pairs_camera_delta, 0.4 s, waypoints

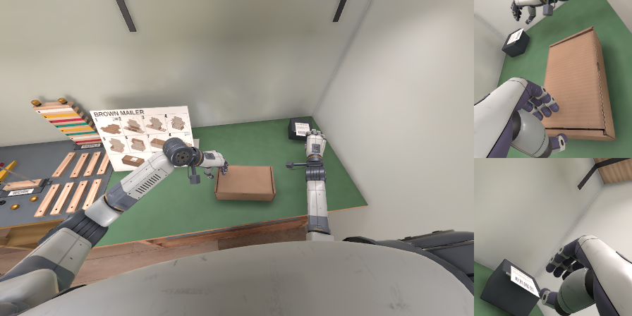R 345 -92 774, 21 -31 93, 8 -94 -34, 25, tips 15 27 124, 21 67 125, 4 67 126, -12 68 122, -28 70 109. L -82 67 663, 0 58 81, -90 36 -25, 34, tips 14 -22 124, 21 -72 125, 4 -71 125, -12 -72 122, -28 -74 109. Base. Head -9 54. Camera 705, 0 -58 -81

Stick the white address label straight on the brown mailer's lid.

R: position x=+7 y=-11 z=+66 rotation rx=+0.0 ry=+0.4 rz=+0.5 grip=+1 thumb thumb_x=+0 thumb_y=+0 thumb_z=+0 index index_x=+0 index_y=+0 index_z=-1 middle middle_x=+0 middle_y=+0 middle_z=+0 ring ring_x=+0 ring_y=+0 ring_z=+0 little little_x=+0 little_y=+0 little_z=+0 | L: grip=+1 thumb thumb_x=+0 thumb_y=+1 thumb_z=+0 index index_x=+0 index_y=-1 index_z=+0 middle middle_x=+0 middle_y=+0 middle_z=+0 ring ring_x=+0 ring_y=+0 ring_z=+0 little little_x=+0 little_y=+0 little_z=+0 | base forward=+0 left=+0 turn_left=+0.0 | head pan=+0.1 tilt=-0.1
